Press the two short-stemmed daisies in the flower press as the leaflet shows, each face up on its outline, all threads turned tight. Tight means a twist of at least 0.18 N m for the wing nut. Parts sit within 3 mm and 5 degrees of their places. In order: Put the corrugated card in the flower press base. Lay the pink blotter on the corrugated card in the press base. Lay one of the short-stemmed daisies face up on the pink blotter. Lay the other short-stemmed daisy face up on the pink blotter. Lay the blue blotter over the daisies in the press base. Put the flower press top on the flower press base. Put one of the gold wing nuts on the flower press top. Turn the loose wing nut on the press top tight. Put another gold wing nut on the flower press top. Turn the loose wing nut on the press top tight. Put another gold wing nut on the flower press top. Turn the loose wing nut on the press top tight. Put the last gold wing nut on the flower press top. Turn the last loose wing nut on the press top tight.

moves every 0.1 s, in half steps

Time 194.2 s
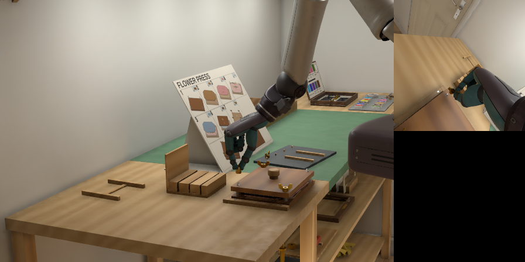C512 R522602617489599500401489500000t516539624i516553625m507545562r489543556l478542551e569473588

hold
hold
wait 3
R500512506487500498500
R498526513474500498500
R499534515468500498500
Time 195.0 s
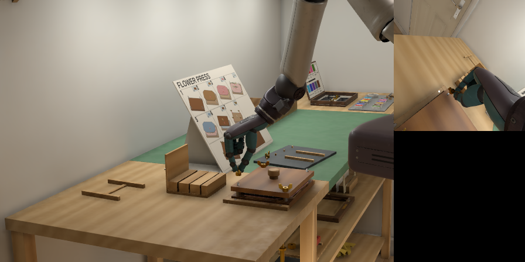C512 R522604618490599494401490500000t516539624i516553625m507545562r489543556l478542551e568476590

R502532512472500496500
R504522505480500498500
R503512501
R501506497
R503502495
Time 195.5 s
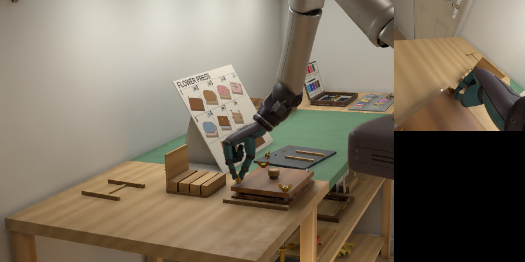C512 R522608619492598481400492502000t516539624i516553625m507545562r489543556l478542551e567482595

R502502493
R502500493503500501500
R501498491515500501500
R501498491526500502500
R501496491532500502500
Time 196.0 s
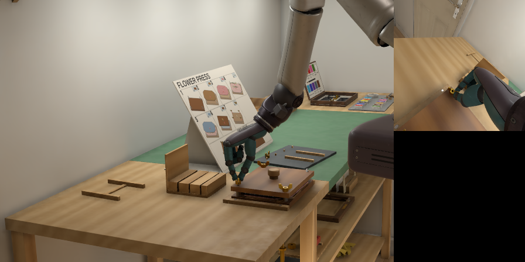C512 R522609618491599487400491501000t516539624i516553625m507545562r489543556l478542551e567480594

R504498492528500502500
R503498495520498502500
hold
hold
R502498499500500500500
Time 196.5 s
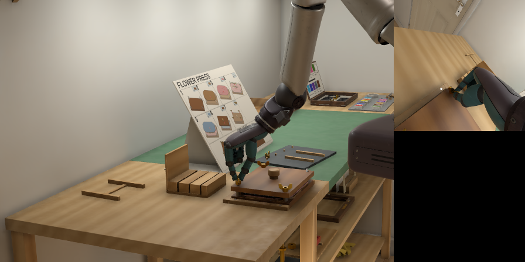C512 R522609617490599500401490499000t516539624i516553625m507545562r489543556l478542551e567478592

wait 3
Rt500505498i501494498
Rt500502499i500498499
Rt500499500i500501500
R504500499t500497500i499503500
Rt500495500i499505500
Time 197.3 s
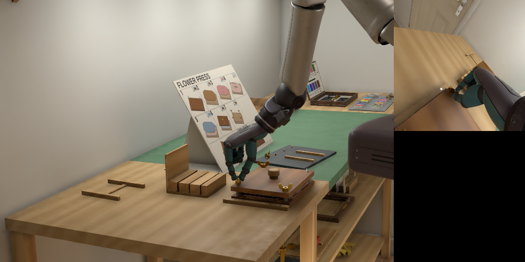C512 R522609617490599500401490499000t515537624i516555625m507545562r489543556l478542551e567478592

Rt500493500i499509500m500499505r500498503l501498502
Rt500495500i499507500m500499504r500499503l500499503
Rm500499507r500498506l501498506
Ri500501500m500500504r500499505
Rm499501504r500500504l500500503
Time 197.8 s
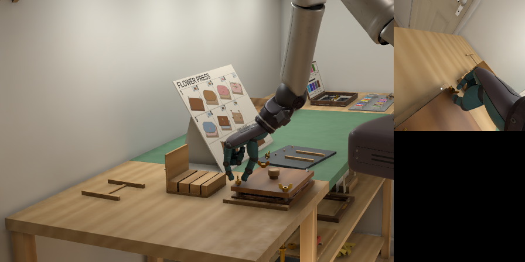C512 R522609617490599500401490499007t515531624i515563625m507544570r490541563l479539557e567478592

Rm499500502r500500502l500500502
Rm500500502r500500502
Rm500500502
Rm500500502r500500502l501500501
Rm500500502
R499498492489500497500t500501500i500497499
R500496479470500491500t500505499i501493498m500500499r500500498l500500499
R494496468462500487500t500501500i500498500m500499500r500499500l500499500
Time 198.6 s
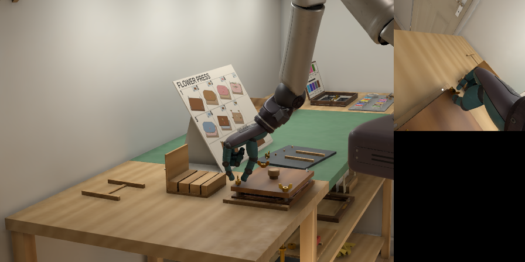C512 R522609616491599494400491500004t516533624i516560625m506544574r490541566l479539559e567479592

R484496463471498482500t500504499i500496499m500500499r500500499l500500499
R469498470485498486500t500497501i499504501m500500501r500500501l500500501
R453500490
R452500509499500496500
R467502523
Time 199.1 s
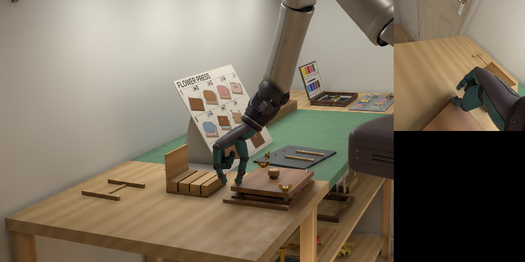C512 R516608611500598481400500500011t516526625i515561625m506544574r490540566l478539560e563480590

R490494514504484501500t500506499
R511478488511456503500t498507499
R533468471518428505500t496507499
R554466472521414506500
R559478494521408508500t499500500
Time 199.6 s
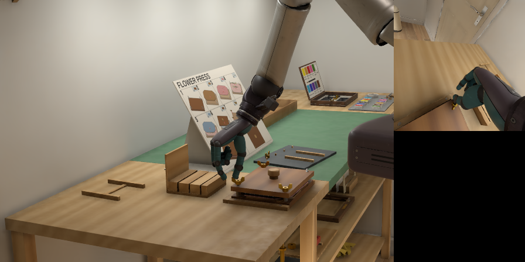C512 R518605610503599490405500468004t515533624i515562625m506544574r490540566l478539560e563478588

R544492526518408511500t500498500
R519506540517406514500
R499516530515406514500e483546533
R493524511507446508500t501503499i501498499
R495532497497520497500t501508498i501494498m500500498r500500498l501500498
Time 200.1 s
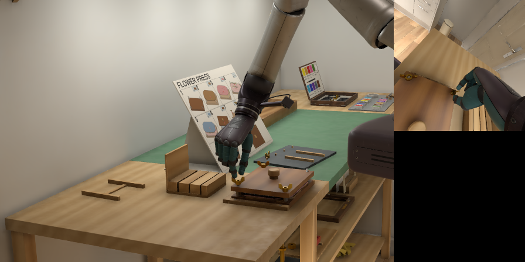C512 R522606615497600502442500419005t515532624i516561625m506544574r490540566l478539560e561484592

R501526497485586486500t501502500i500499500m500499500r501500500l501500500
R505512503476626483500t500504499i500497499m500500499r500500499l500500499
R507498508470638486500t501506498i501494498m500500497r500500497l500500497
R508498506466642492500t502504499i500496499m500500497l501500497
R503498497471624495500t501501500i500499500m500499499r500500499l501500500
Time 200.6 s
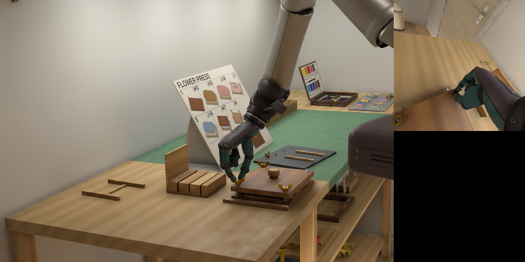C512 R522608615502599486402499482000t514538623i516557624m507544571r490540563l479539557e564481592

R491500480479588498500t500498501i500501501m500500502r500500502l500500502
R474500477487554500500i500501500e506488494
R457502489492534502500m500500502r500500502e495502497
R454502508492528502500l500500501
R467506523494526502500
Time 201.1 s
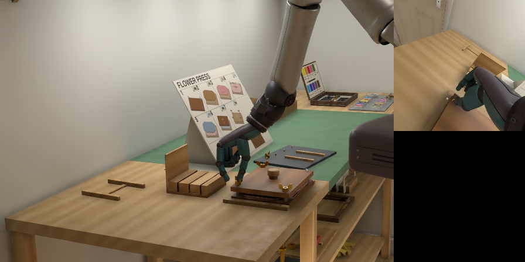C512 R517608613494597476404501527010t509526625i516559624m507543573r490540565l479539559e566478591

R485498511501500502500t506511498
R498484482511454501500t506518496
R515472462521410502500t505522495
R535466459527386504500t505523494
R546470479530376507500t507524494
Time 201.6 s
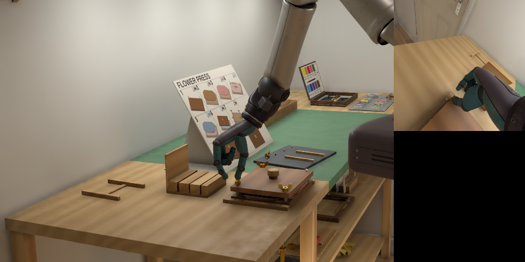C512 R518605611501599483400500494003t513532624i516559624m507543574r490540565l478539559e565477589

R540488513528374510500t504514496
R524504530526374515500t500495502i500501501
R506516525522374518500t498488504i499502501
R497524509512420513500t499491503i499500500
R497532499499502498500t500494502i500501500m500500501r500500501
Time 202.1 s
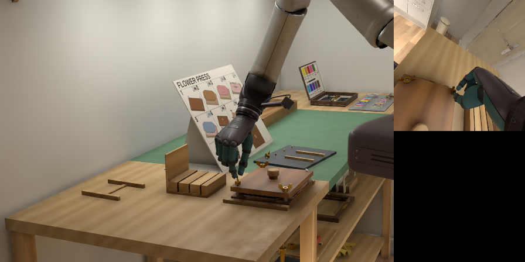C512 R522606615497600502439500421001t515536623i516560625m507543574r490540565l478539559e562483593

R501526497486578488500e505502509
R503512503476622483500t499498501e518484503
R505498509470638484500t499500500e530472501
R507494508467642489500
R503496497472622496500t500499500i500501500
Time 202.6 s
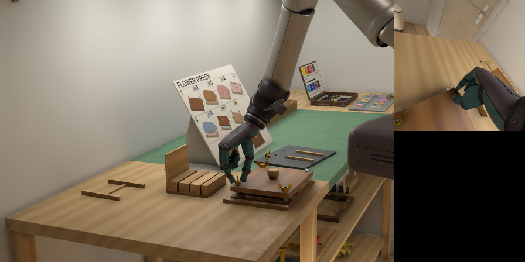C512 R522609615502599485402500482004t515533624i516561625m507543575r490540566l478539559e565481593

R491498480480586498500i499501500
R474500477487554500500
R456500493492534501500
R456500514494526502500
R469500527495524504500
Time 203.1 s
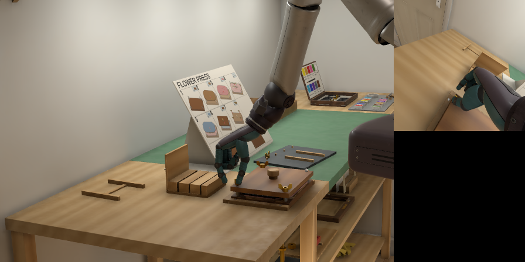C512 R516609613494597475404501527011t515526626i515561625m507543575r490540566l478539559e566479592

R490492514503494503500t500507498
R515478481516442499500t498508498
R536468468527394500500t498508498
R558466484534366502500t497506499
R557478507534356508500t499500500
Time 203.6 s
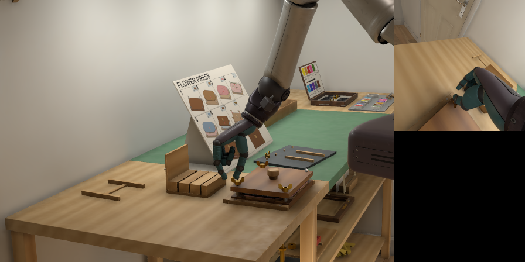C512 R519605611501599485401499488003t515534624i515562625m507543575r490540566l478539559e566477590

R533492517534352514500t500498501
R510502512526374515500t500497501
R499504504516418510500
hold
R503500501
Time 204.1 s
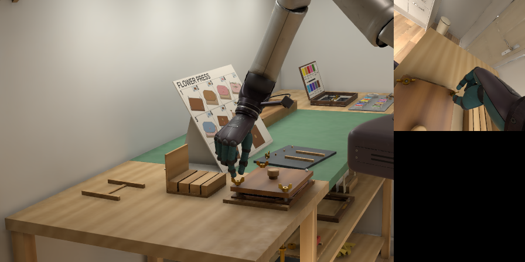C512 R522605614498600503436500423006t515532625i515562625m507543575r490540566l478539559e563481592

hold
hold
R501522502492540494500t501502500
R501538504486578490500t501506498i501496499m500500499r500500499e505512517
R502534508479608486500t500501500i500501500m499500500r500500499e513502515
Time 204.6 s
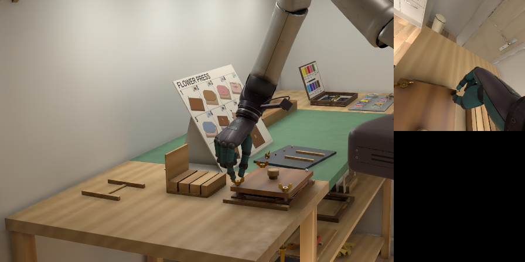C512 R522608614500600499425500434003t515534624i516561625m507543574r490540566l478539559e563483593

R505510509477618488500t500504499i500497499m500500499
R506496506475622493500t501507498i501493498m500500497r500500497l501501498
R507492502473618496500t501507498i501494498m500500498r500500498l501500498
R496496489479590498500t500501500i500499500m499500500r500500499l500500499
R482498476485560500500t500498500i500501500m500500502r500500502l500500502
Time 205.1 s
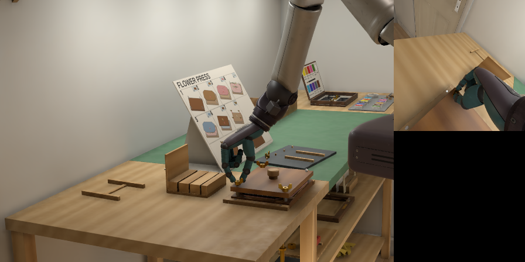C512 R522609614498598481400500510001t514535624i516559624m506543572r490540564l479539558e568479593

R464500484490536503500
R451500497490526503500i500501500l500500501
R459502517492524502500t504504500
R474500523t503509499
R494488502509476501500t500513498
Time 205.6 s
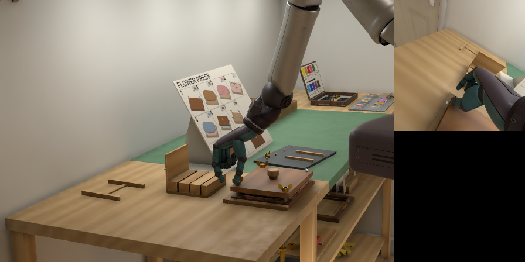C512 R515609614493597475405501532011t518526626i516560625m506544574r490540566l478539559e567479593

R513472475525430498500t498513497
R534464462536394501500t497511497
R550468467541378504500t497506498
R549484497541372510500t499496501i500501501
R537498524539372517500t500493502i499501501
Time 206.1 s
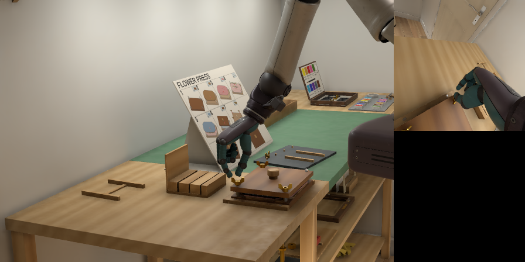C512 R521604610501600496405499469000t515538623i516561625m506544574r490540566l478539559e568475589

R517514528534372523500e496536539
R503522516529386524500t500499501
R496530501509458510500t501500500i500499500
R497532497491540490500t500501500
R498518501472604477500
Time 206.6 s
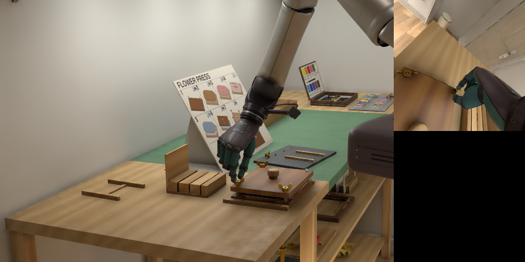C512 R522608614490599509433500425004t515533624i516561626m506544574r490540566l478539559e567481595

R500504506461632477500
R505494509455640483500e520482496
R506494506455636491500t500498500i499501500e528482502
R498496492465604496500e521484502
R483498480477568499500t501498500
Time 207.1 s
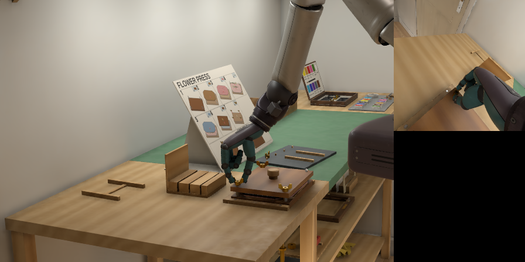C512 R522609614498598482400500508006t514531625i515562626m506544574r490540566l478539559e569479594

R462498485488540502500i500500499
R451500499490528503500
R459500517492524502500t504503499
R476498524t503508498
R497486503509476501500t501511498
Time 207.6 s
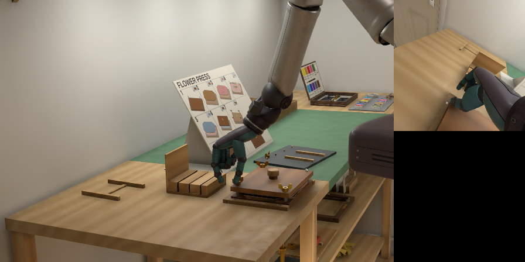C512 R515609614492596475405501532013t518525625i515562625m506544574r490540566l478539559e568479594

R515472474525428498500t498511498
R536466461538392501500t497509498
R552470467543378503500t497505499
R549484497543374510500t499499501
R535498525539372517500t500496501
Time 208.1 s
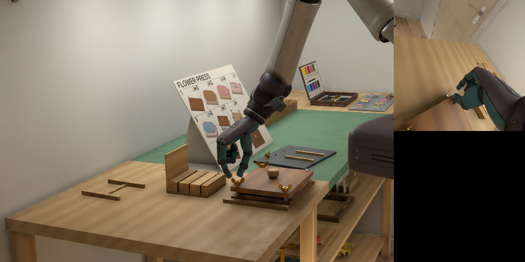C512 R521604610500600496405499469002t515535623i515562625m506544574r490540566l478539559e569475590

R515512529534370523500t500496501e494536535
R503522516528386523500t500499500
R498530501509458510500t500505499i500497499m500500499
R498530494491540490500t500501500i500499501m499500500
R500518500472604477500t500503499i500499500m500500499
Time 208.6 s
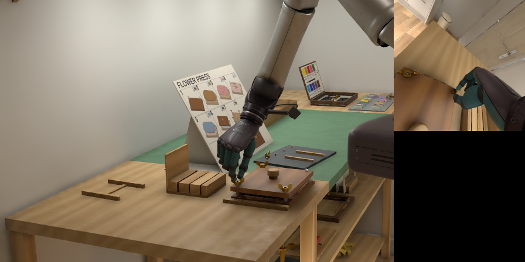C512 R522608614490599508434499425002t515535624i516561625m506544574r490540566l478539559e568481596

R501504508462632474500t501506498i501495498m500500498r500500498l501500498e506488492
R503494510455640483500t500499500i500499500m500500501r500500501l501500500
R504494505455636491500t500496501i499502501r500500501l500500501
R495496491466604498500t500495501
R483498478477568499500t500496501
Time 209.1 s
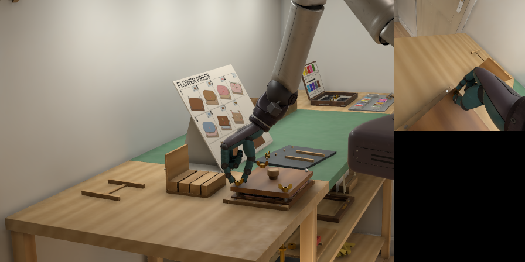C512 R522609614498598482400500508006t514532624i515562626m506544574r490540566l479539560e571479595

R464500484488540502500
R452500501490528503500t503500501
R459502517492524502500t504502500
R476498524497514503500t504507499
R501486496513468500500t501511498
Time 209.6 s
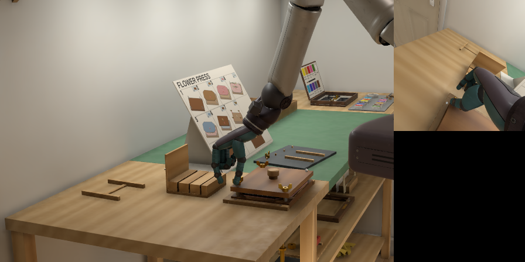C512 R515609614493596475405501532015t518523626i515563626m506544575r490540566l478539560e569479595

R523472467531416499500t498511498
R547464470544376501500t497510498
R563470493550358507500t497506498
R547486510547352517500t499499500
R521500512543358522500
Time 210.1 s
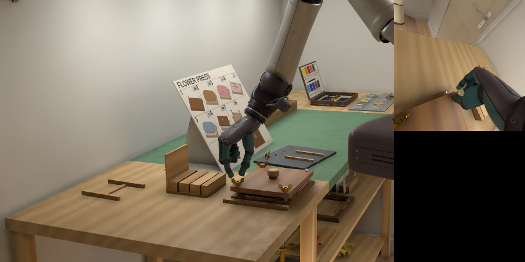C512 R522604612499600501409499459003t515535623i515563626m506544575r490540566l478539560e570476592

R502506508529396518500t500496501
R499504503516440512500
hold
hold
hold
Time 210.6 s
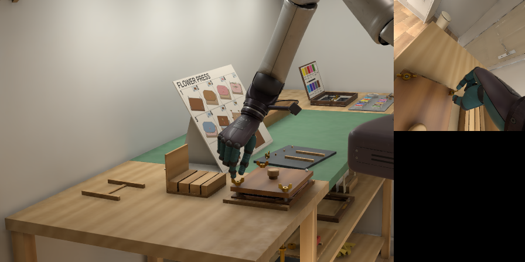C512 R522605614488599511437501422007t515531624i515563626m506544575r490540566l478539560e569479594

hold
R499520503489540491500t500502500i500498500e497512511
R497538505478578482500e494518514
R498534507468608479500
R501512510465618482500
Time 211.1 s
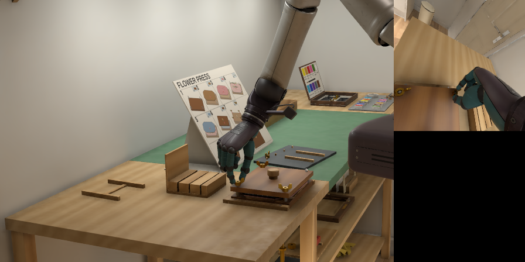C512 R522609614498600503415500447005t515533624i515562626m506544575r490540566l478539560e568481596

R505496509460622487500i500498499
R506492505460616494500t500499500i500500499
R497496490468590500500
R483498478480560502500i500500499
R464498484488538502500t501499500
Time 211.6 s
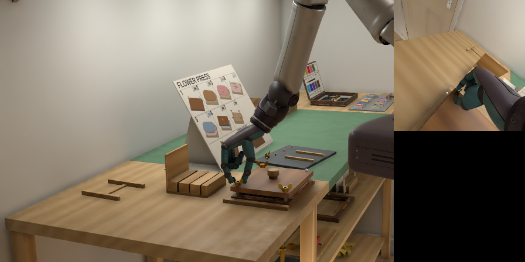C512 R521609613496598479402500517007t513531625i516561625m506544575r490540566l478539560e571478595

R451500499492526502500
R459500517492524502500t504503500i500501501
R476498524t504508499
R496486501509476501500t501512498
R513472475525430498500t498512497
